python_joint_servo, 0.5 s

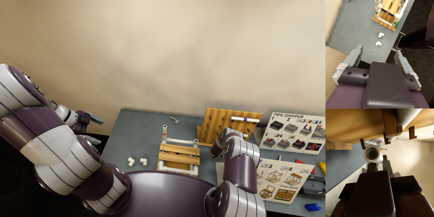R joints 16 92 29 57 54 -81 -106, 450 -482 127, 35 -93 -13, 27 -3 96, 20. L joints 55 11 15 116 -153 -61 32, 278 344 441, 13 -50 -86, -97 -26 0, 94. Torso joints 879. Base. Camera 18 11 989, 62 8 -78, 13 -99 0
right.servo_j([0.275, 1.605, 0.502, 0.998, 0.938, -1.417, -1.842])
right.gripper.move(0.020)
left.servo_j([0.956, 0.190, 0.264, 2.027, -2.676, -1.073, 0.567])
left.gripper.move(0.094)
torso.move(0.879)
base.move(0.000, 0.000, 0.000)

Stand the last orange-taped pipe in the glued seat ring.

right.servo_j([0.371, 1.506, 0.493, 1.020, 1.021, -1.421, -1.785])
right.gripper.move(0.000)
